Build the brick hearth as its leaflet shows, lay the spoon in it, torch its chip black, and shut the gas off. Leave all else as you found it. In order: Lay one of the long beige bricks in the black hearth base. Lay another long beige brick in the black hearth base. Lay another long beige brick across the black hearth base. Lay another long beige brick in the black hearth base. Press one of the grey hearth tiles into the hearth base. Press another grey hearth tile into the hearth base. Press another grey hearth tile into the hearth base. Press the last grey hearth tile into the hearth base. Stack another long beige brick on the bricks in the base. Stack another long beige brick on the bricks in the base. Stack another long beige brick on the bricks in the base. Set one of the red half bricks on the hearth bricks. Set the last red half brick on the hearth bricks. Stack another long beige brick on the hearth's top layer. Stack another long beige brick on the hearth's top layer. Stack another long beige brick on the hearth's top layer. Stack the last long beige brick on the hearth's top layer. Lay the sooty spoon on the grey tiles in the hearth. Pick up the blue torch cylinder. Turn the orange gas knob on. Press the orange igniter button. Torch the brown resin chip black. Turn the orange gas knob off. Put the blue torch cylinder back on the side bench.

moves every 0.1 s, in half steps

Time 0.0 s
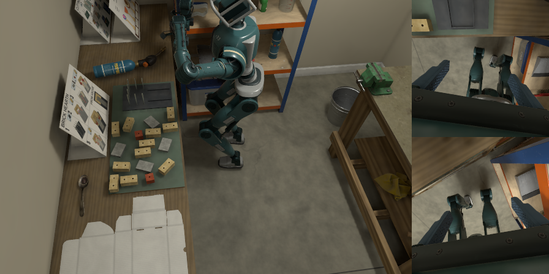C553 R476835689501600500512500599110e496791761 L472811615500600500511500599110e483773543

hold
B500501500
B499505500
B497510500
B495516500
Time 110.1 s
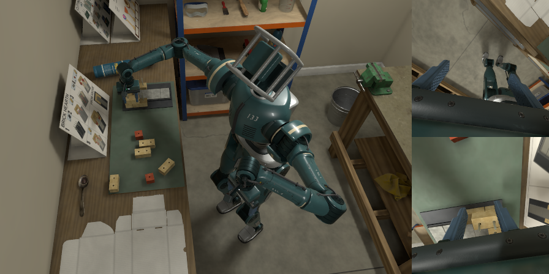C553 R409840554500600500402500482050e473781595 L536779387500600501444499583110e602753369

R537512383500494500500
R535510385500492500500
R532510391
R527510408498496500500
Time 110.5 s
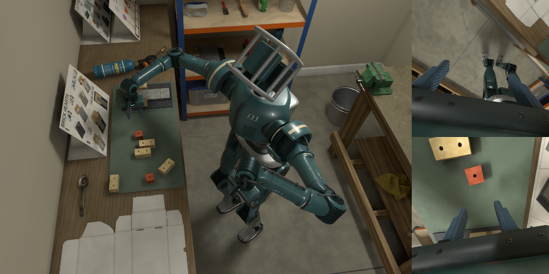C553 R417843530500600500403500477050e467791587 L536779387500600501444499583110e602753369

R520506436498496500500
R511504465
R503502486500498500500
hold
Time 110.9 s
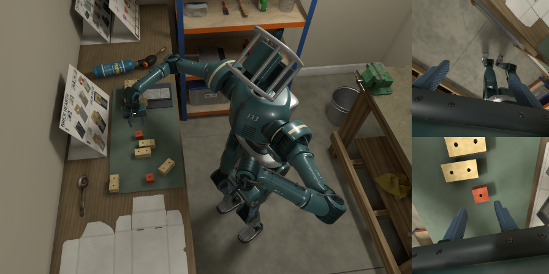C553 R420843521500600500403500475050e464794582 L536779387500600501444499583110e602753369

R500500500
hold
R500506500
R500518502
R498540502
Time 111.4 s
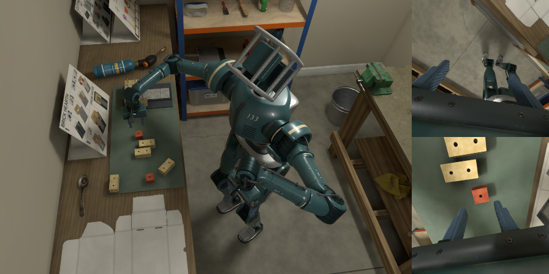C553 R420844521500600500403500475050e464795582 L536779387500600501444499583110e602753369

R498564502500502500500
R498574500
R498570500
R498556500
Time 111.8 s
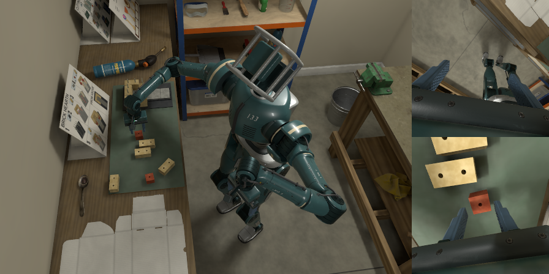C553 R419859521500600500403500476050e465799581 L536779387500600501444499583110e602753369

R500540500
R500524500
R500510500
hold
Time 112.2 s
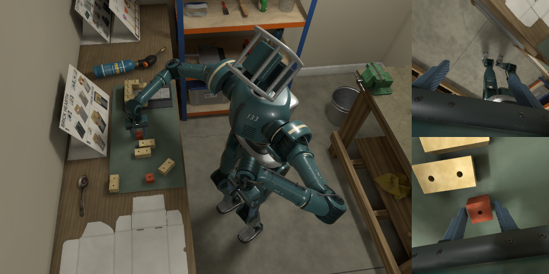C553 R419865521500600500403500476050e466801580 L536779387500600501444499583110e602753369

hold
R500498500500500500478
hold
hold
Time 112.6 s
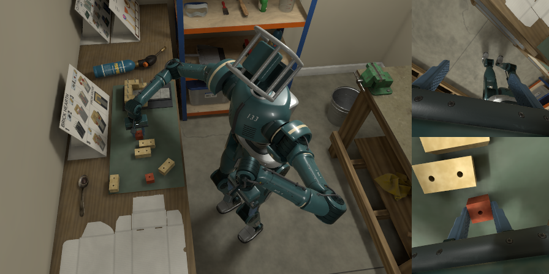C553 R419865521500600500403500476039e466801580 L536779387500600501444499583110e602753369

R500500500
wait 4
R500484500
R500464500
R500432504500502500500
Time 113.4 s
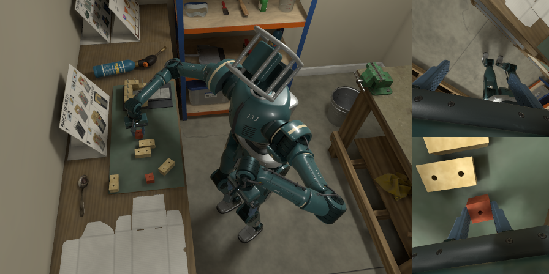C553 R419862521500600500403500476038e466800581 L536779387500600501444499583110e602753369

R501408510500506500500e496462518
R500402526500514500500e502454526
R500412546500526498500
R500436568500538498500
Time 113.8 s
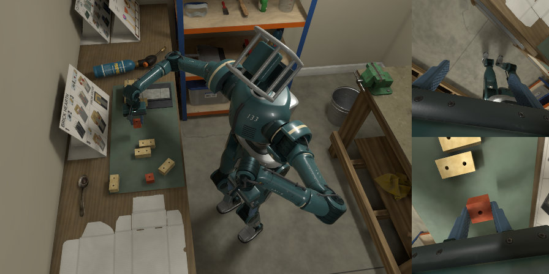C553 R419845525500600500401500483038e466791586 L536779387500600501444499583110e602753369

R498458584500548500500
R497480596500556500500
R496492602500558500500
R496500606500560500500
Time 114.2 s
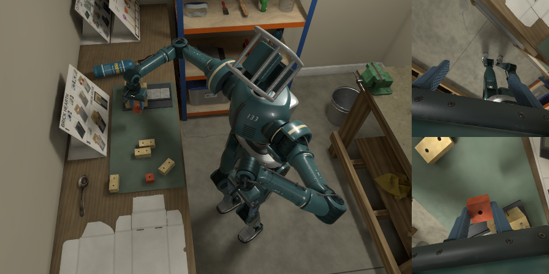C553 R418837546500600500403500525038e474779597 L536779387500600501444499583110e602753369

R496500606500560500500
R496500604500560500500
R496500604500558500500
R496500606500558498500
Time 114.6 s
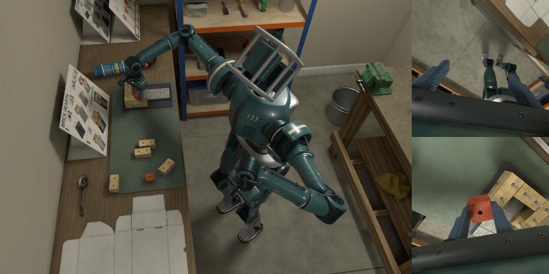C553 R418837568500600500423500564038e482765603 L536779387500600501444499583110e602753369

R494498606500560500500
R496500604500560500500
R496500604500560500500
R497500600500558500500
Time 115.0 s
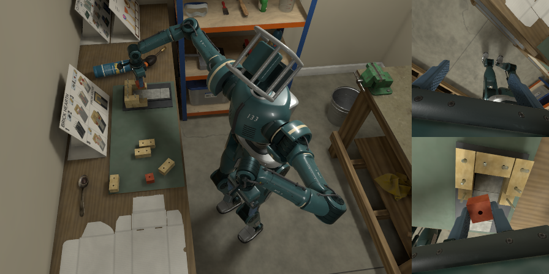C553 R416837591501600500458501591038e487758604 L536779387500600501444499583110e602753369

R495498594500552500500
R497500570502540500500
R498500544502526500500
R500500520
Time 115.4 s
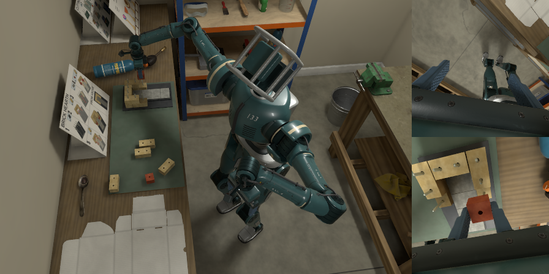C553 R416837606501600500487500599038e487758605 L536779387500600501444499583110e602753369

R499500506500502500500
R500498500500500500500
hold
R500500500
R502506502
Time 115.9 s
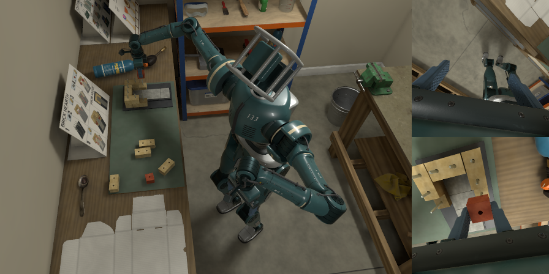C553 R416837607501600500488500599038e487758605 L536779387500600501444499583110e602753369

R502512504
R502520504
R502528502
R502546500
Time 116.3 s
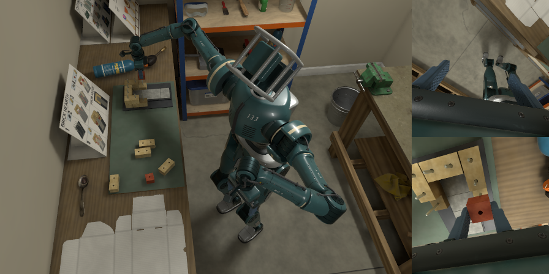C553 R416841607501600500488500599038e486759604 L536779387500600501444499583110e602753369

R500558500
R500560500500500500500
R502550500
R502534500
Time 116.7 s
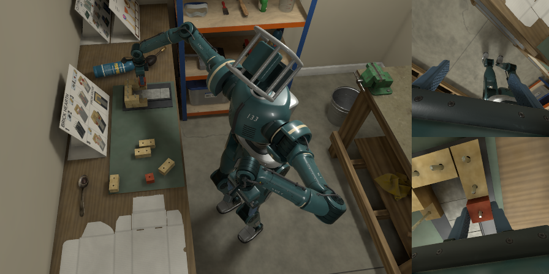C553 R416853607501600500488500599038e484764604 L536779387500600501444499583110e602753369

R502518500
hold
R502502500
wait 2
R502502500500500500512
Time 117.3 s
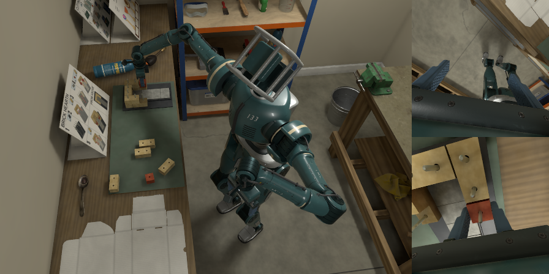C553 R416856607500600500488500599038e483765603 L536779387500600501444499583110e602753369

hold
R500500500
hold
R500488500
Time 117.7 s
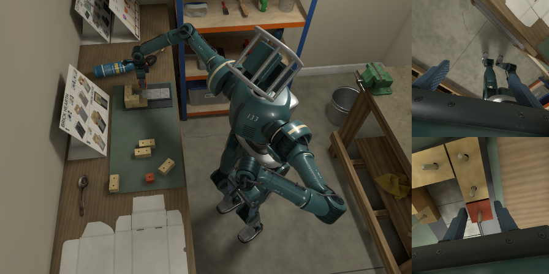C553 R416856607501600500488500599050e483765603 L536779387500600501444499583110e602753369

R500472500
R500448498
R501424494
R504424478
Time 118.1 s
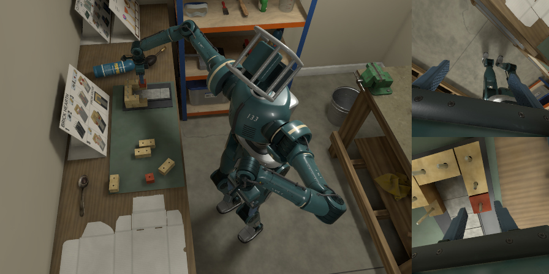C553 R416846607500600500488500599050e486760604 L536779387500600501444499583110e602753369

R508444455
R511472423500498500500
R516492395500496500500
R518502375498496498500
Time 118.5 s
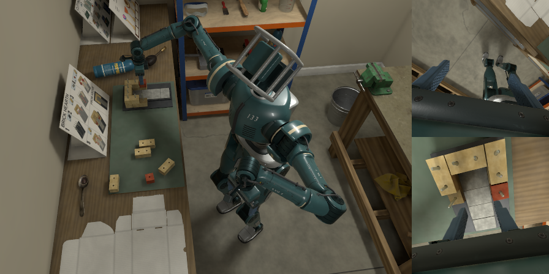C553 R418838595500600500487500599050e488755605 L536779387500600501444499583110e602753369

R520506369498496498500
R520508367500496500500
R520506367500496500500
R518506367498496500500
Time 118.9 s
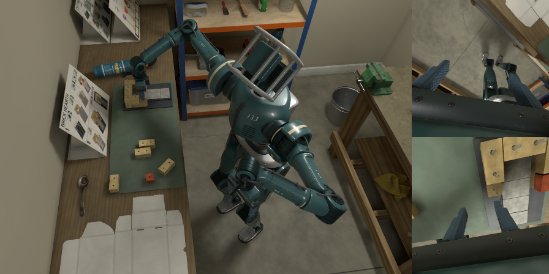C553 R423839564500600501484499599050e484761603 L536779387500600501444499583110e602753369

R518506369498496500500
R518508369498496500500
R518506369500496500500e447610449
R518506367500496500500e444602432
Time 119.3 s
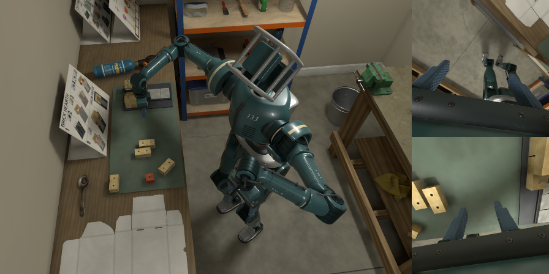C553 R427840536501600500481500598050e473782596 L536779387500600501444499583110e602753369

R518506367500496500500
R520508367498496500500
R520506369498496500500
R518506369500496500500
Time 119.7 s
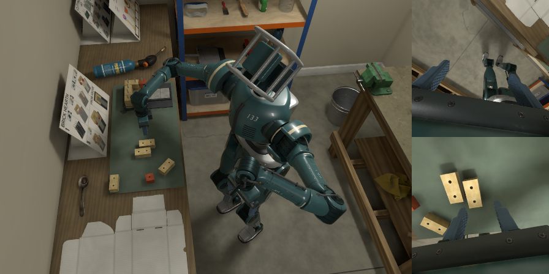C553 R432841508501600500478500598050e462799576 L536779387500600501444499583110e602753369

R518506367500496500500e458526388
R520506367498496500500e464510390
R518506369498496502500e468496391
R518506369e478498387
